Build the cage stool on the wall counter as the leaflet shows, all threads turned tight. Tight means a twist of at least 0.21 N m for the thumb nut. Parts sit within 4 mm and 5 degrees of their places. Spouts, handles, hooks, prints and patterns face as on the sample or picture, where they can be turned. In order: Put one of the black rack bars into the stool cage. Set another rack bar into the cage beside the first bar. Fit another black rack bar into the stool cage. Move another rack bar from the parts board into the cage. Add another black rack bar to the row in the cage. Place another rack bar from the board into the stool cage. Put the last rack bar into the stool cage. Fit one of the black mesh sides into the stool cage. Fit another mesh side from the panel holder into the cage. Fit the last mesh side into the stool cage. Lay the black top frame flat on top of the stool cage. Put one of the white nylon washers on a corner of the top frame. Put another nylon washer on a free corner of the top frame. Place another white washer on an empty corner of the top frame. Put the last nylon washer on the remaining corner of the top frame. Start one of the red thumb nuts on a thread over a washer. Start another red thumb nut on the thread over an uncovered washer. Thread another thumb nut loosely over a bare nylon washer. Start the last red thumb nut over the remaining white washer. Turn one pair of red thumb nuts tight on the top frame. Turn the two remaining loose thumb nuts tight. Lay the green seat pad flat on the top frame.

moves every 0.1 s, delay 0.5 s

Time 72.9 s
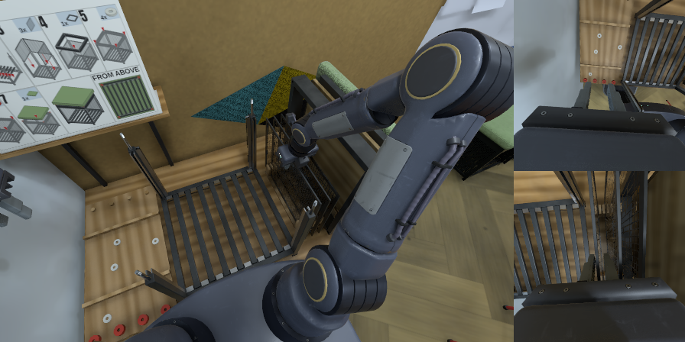C554 R528657371491597525593499538015e560540314 L383607302500600500593500537031e419532234

R500494499
R500488499
R500478499
R500468499
R500456499
R500447498
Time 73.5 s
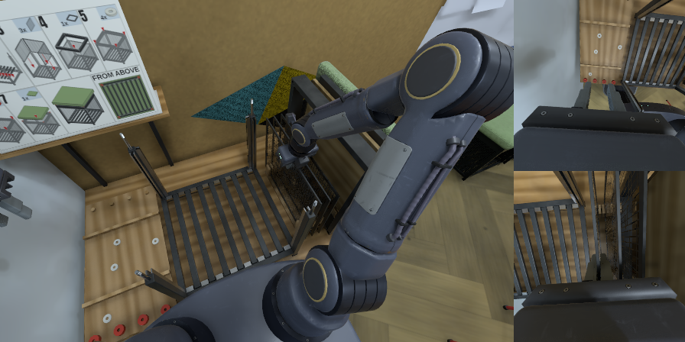C554 R528657371492597525593498537004e559540314 L383607302500600500593500537031e419532234

R500444497
R501443496
R501444496
R501444496
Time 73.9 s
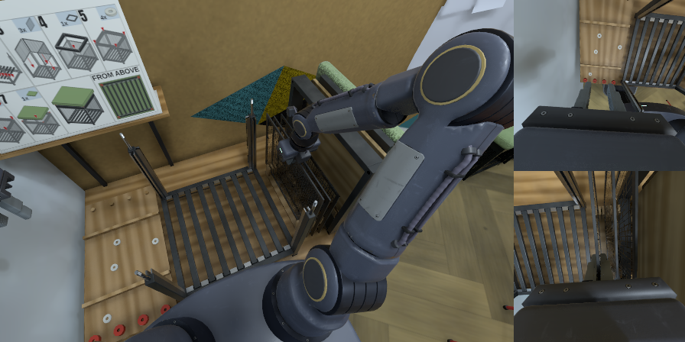C554 R528649370492597524593499537004e561538308 L383607302500600500593500537031e419532234

R501443496
R501444496
R501443496
R500444496
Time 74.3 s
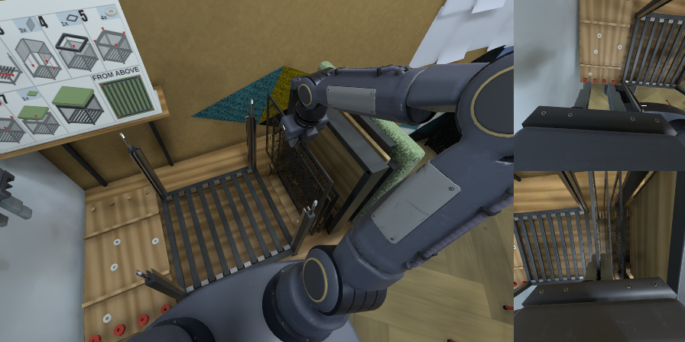C554 R528626369492597524593499538004e564534293 L383607302500600500593500537031e419532234

R500444496
R499446494501498500500
R493455489502493499500
R485467484502487499500
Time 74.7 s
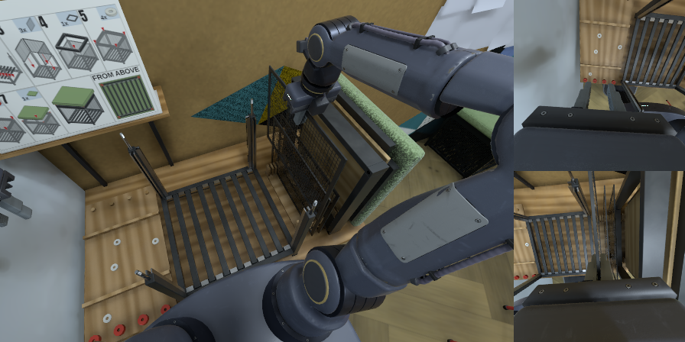C554 R528602368492597524593499538004e566533283 L383607302500600500593500537031e419532234

R479480482502483499500
R477491484501481499500
R476498488501482499500
R474499491501482499500
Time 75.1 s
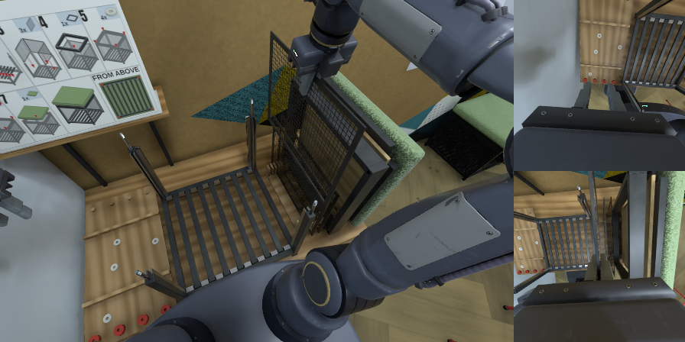C554 R528579366491597524592499539004e566533282 L383607302500600500593500537031e419532234

R473498496502482499500
R471497499502481499500
R470498503501481499500
R469499504501482499500
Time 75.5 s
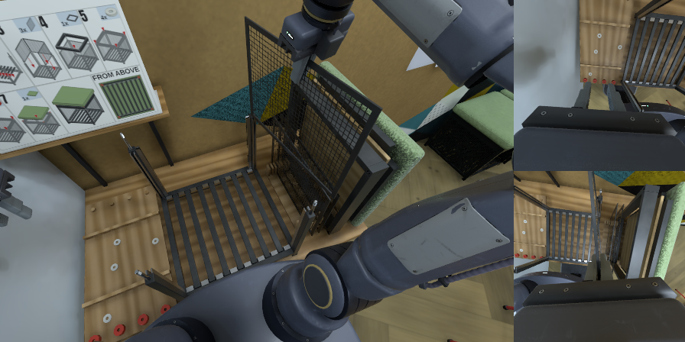C554 R520569360488596524581496559004e567533281 L383607302500600500593500537031e419532234

R469499505502482499500
R469498505502481500500
R470498506501482500500
R471499506501482499500
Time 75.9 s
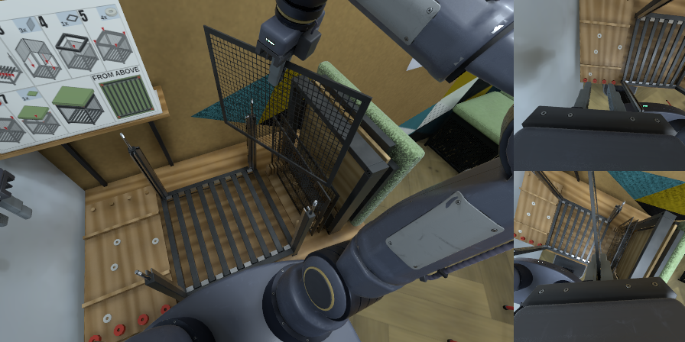C554 R508569358483596522562493578004e565533286 L383607302500600500593500537031e419532234

R470499506502482499500
R469498505502482499500
R470498505502482499500
R470498506501481500500
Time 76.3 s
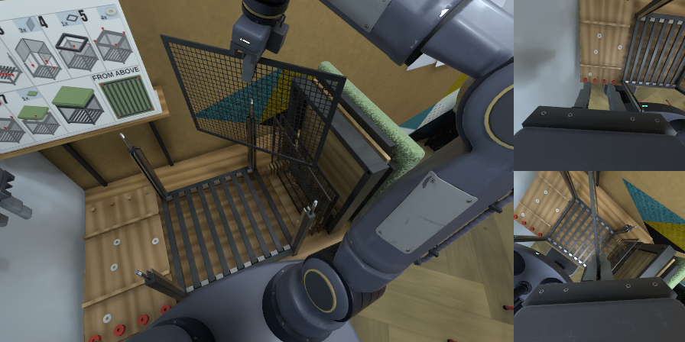C554 R495569361479596518537491592004e560533296 L383607302500600500593500537031e419532234

R470499506501482500500e477511526
R470499506502482499500
R469500510502482499500
R470501514501484500500
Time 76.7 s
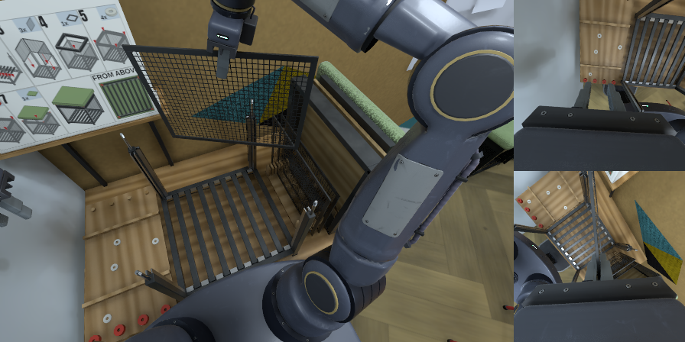C554 R482569364477596514511489599004e552535307 L383607302500600500593500537031e419532234

R474503519501488500500
R479504522501492500500
R484504523501496500500
R490504520
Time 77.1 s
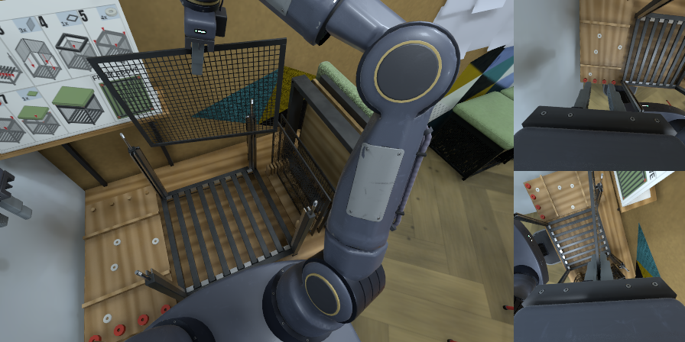C554 R468569367476597509483487598004e541540318 L383607302500600500593500537031e419532234

R495502511
hold
hold
hold
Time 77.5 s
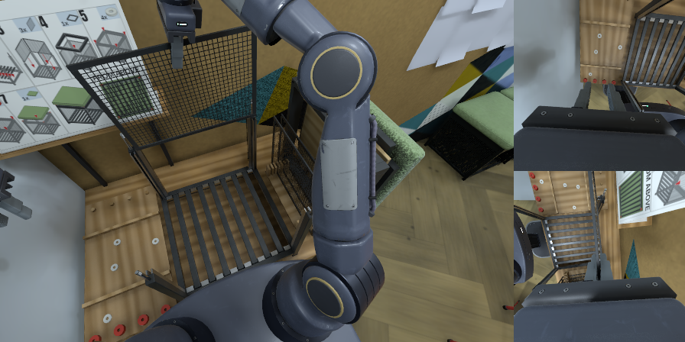C554 R457571375475597505464486592004e526547327 L383607302500600500593500537031e419532234

hold
hold
R501506501
R501513503499499500500
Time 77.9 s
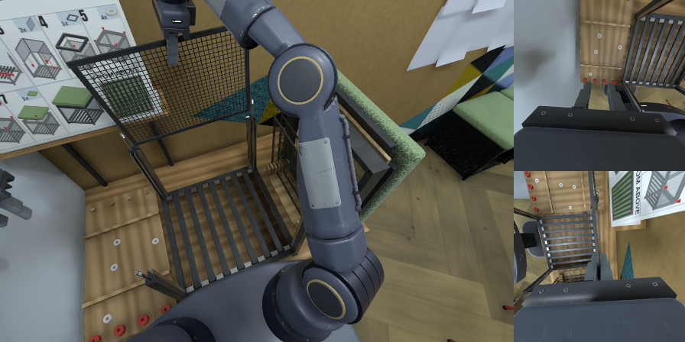C554 R454572381475597505463486592004e519551329 L383607302500600500593500537031e419532233

R500513503498499500500
R497510503497500501500
R497509504497500501500
R499511506496500500500
R500512507496500501500
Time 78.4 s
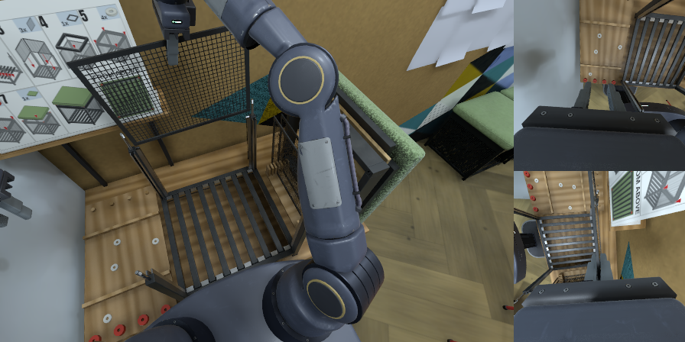C554 R453573381475597505463486592004e519551330 L383607302500600500593500537031e419532234

R501514507496499501500
R502515507496499501500
R502518507496500501500
R501523505497500500500
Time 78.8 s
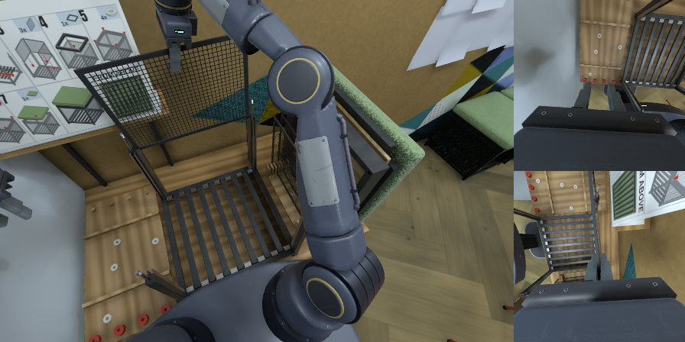C554 R453579383475597501463490592004e518554332 L383607302500600500593500537031e419532234

R501528503498500500500
R501532502499500500500
R501537502499500500500
R501544502499500499500
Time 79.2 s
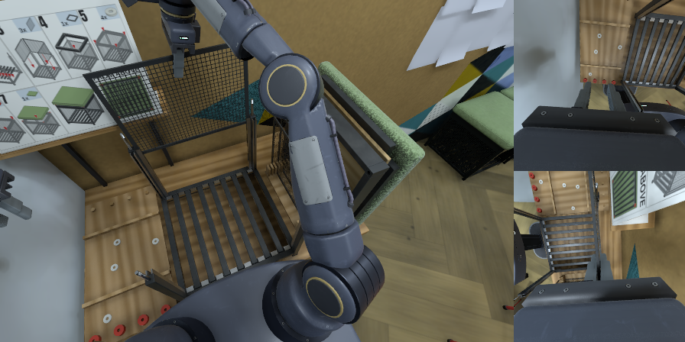C554 R453585387475597495462495592004e516559336 L383607302500600500593500537031e419532233

R501550501
R501554500e513513512
R501554499e510516513
R501554500e506516512
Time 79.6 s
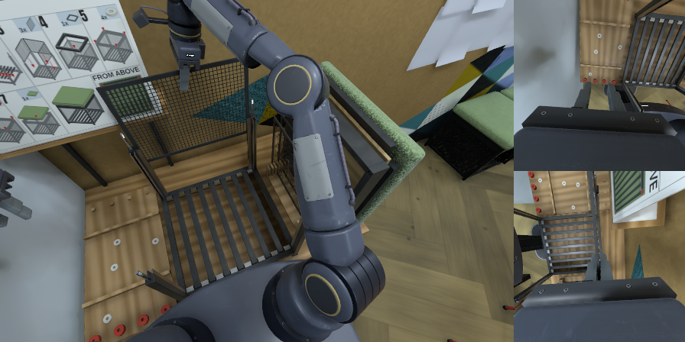C554 R452597389475596492462498593004e520561339 L383607302500600500593500537031e419532233

R501553500500500500500e502516511
R501545500
R501535499
R502523499 L501499499
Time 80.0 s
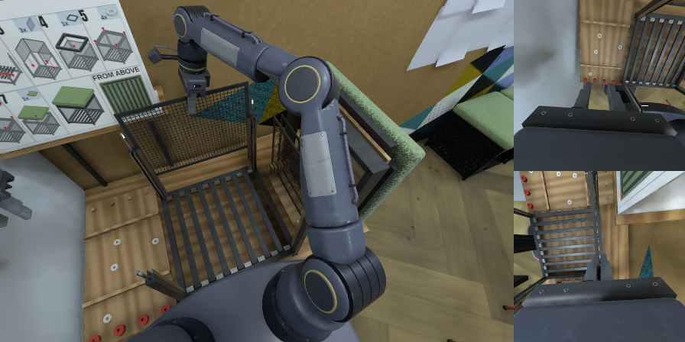C554 R452618390476597491463500593004e525565343 L383607302500600500593500537031e419532234

R501514499
R501506499
R501501499
hold
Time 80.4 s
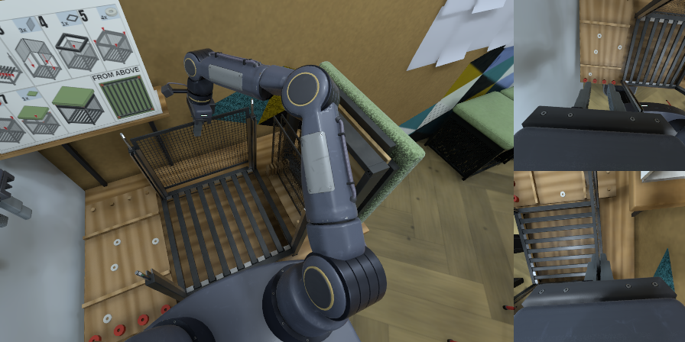C554 R452641390476596490463500593004e527571347 L383607302500600500593500537031e419532233

hold
R501499499500500500512
hold
R501498499
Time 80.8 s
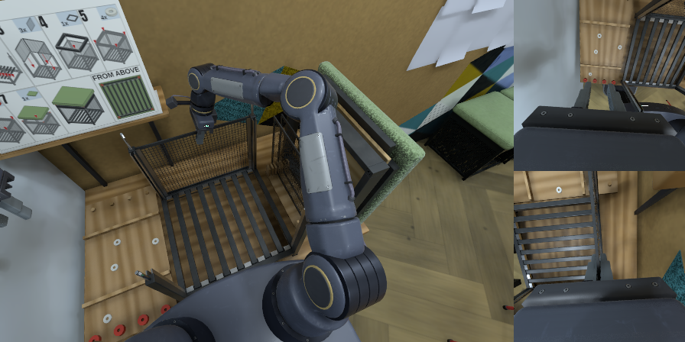C554 R452649390475596490463500593004e527574349 L383607302500600500593500537031e419532233

R501496499
R500489500500504500500
R500481500500508500500
R500470500500512500500
R501463499500515500500
R503461500500517500500
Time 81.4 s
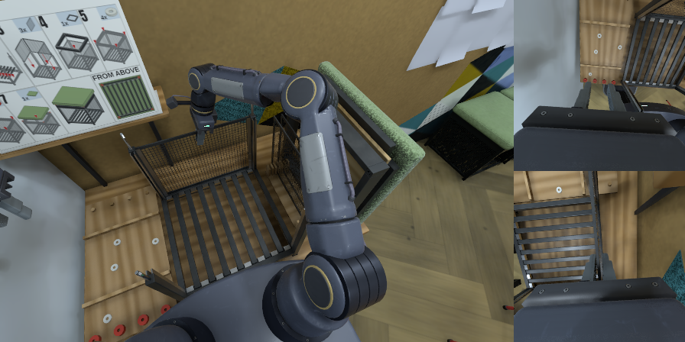C554 R452649390475596490463500593016e527574349 L383607302500600500593500537031e419532234

R506464499500517500500
R512470498500518500500
R519477497500518500500
R527484496500518500500
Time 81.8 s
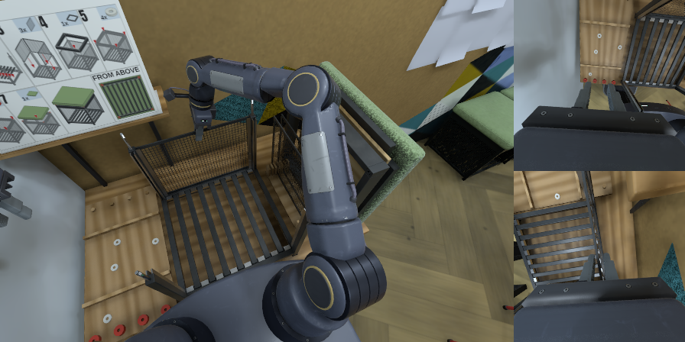C554 R452641390475596493473500596016e528570346 L383607302500600500593500537031e419532233

R533489494501518500500
R539495493501518500500
R541498493500517500500
R542499493500517500500
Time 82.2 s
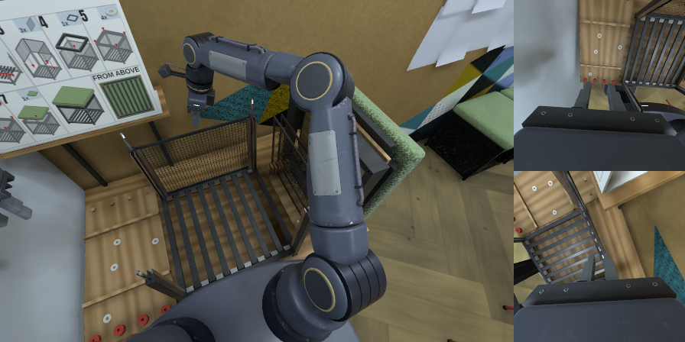C554 R455626390474596500498500600016e531560341 L383607302500600500593500537031e419532234

R542499492500518500500
R542499492500518500500
R542499492500517500500
R542499492500518500500
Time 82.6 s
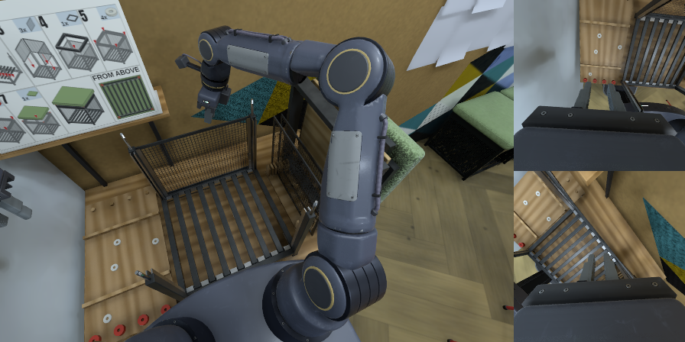C554 R467622388475596508525499597016e541551332 L383607302500600500593500537031e419532234

R542500492500518500500
R542500492500518500500
R542499492500517500500
R542499492500517500500
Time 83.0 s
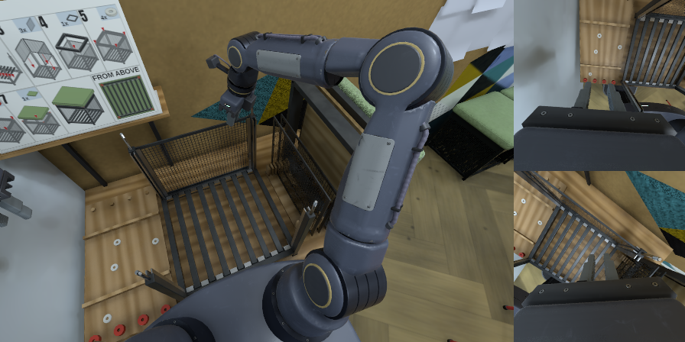C554 R485621385477596515550499587016e551543322 L383607302500600500593500537031e419532234

R543500492500518500500
R543505492500518500500
R543513493500517499500
R535525496500513499500
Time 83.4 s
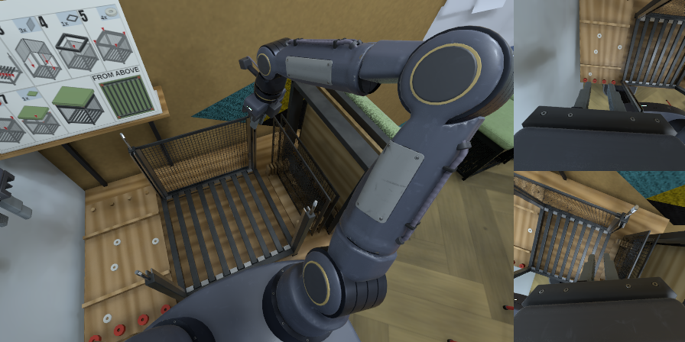C554 R503622382481596520571499571016e558538311 L383607302500600500593500537031e419532234

R526535498500508500500
R515534499500504500500
R507524500
R502512500
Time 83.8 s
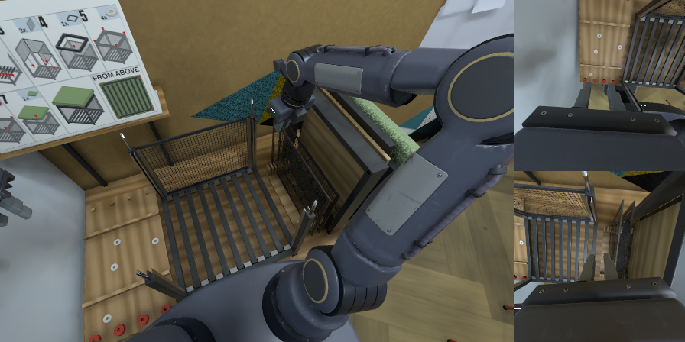C554 R521622379487596525587499550016e562535300 L383607302500600500593500537031e419532234

hold
hold
hold
hold
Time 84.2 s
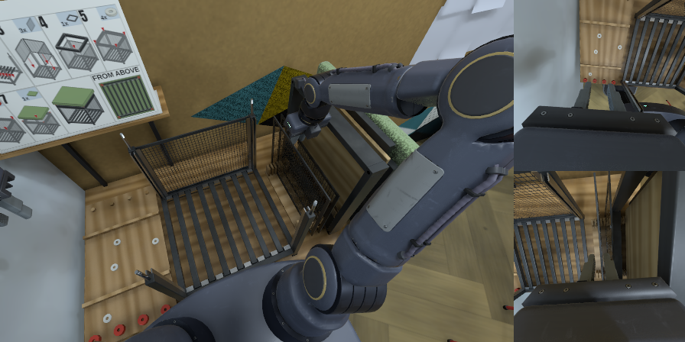C554 R532635378491596526593499537016e563536302 L383607302500600500593500537031e419532234

hold
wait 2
R500510499
R500522499
R501532499
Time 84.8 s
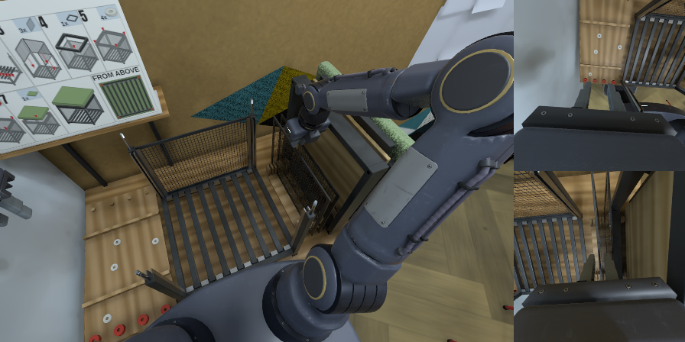C554 R533639378491596526593498537016e563537304 L383607302500600500593500537031e419532234

R501534500
R501531499e500511522
R501523499e500509516
R501513499
hold
